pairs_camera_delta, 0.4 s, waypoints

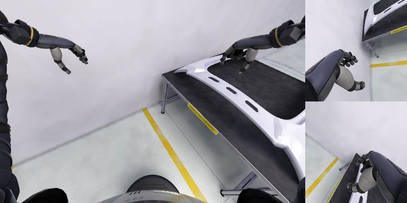R 322 -146 459, -5 59 81, -57 -68 46, 41, tips 15 8 124, 14 85 125, 7 43 74, -10 40 66, -22 39 59. L -317 -150 462, 5 59 81, -57 68 -46, 62, tips 15 -9 125, 21 -86 126, 4 -85 125, -12 -86 122, -28 -88 109. Base. Head 0 50. Camera 746, 0 -64 -77

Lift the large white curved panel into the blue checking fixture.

R: position x=+1 y=+0 z=+1 rotation rx=+0.1 ry=+0.0 rz=+0.1 grip=-1 thumb thumb_x=+0 thumb_y=+0 thumb_z=+0 index index_x=+0 index_y=+0 index_z=+0 middle middle_x=+0 middle_y=+1 middle_z=-1 ring ring_x=+0 ring_y=+0 ring_z=+0 little little_x=+0 little_y=+0 little_z=+0 | L: position x=+2 y=-1 z=-1 rotation rx=+0.0 ry=-0.1 rz=+0.1 grip=+1 thumb thumb_x=+0 thumb_y=+0 thumb_z=+0 index index_x=+0 index_y=+0 index_z=+0 middle middle_x=+0 middle_y=-1 middle_z=+0 ring ring_x=+0 ring_y=+0 ring_z=+0 little little_x=+0 little_y=+0 little_z=+0 | base forward=+127 left=-13 turn_left=-12.6
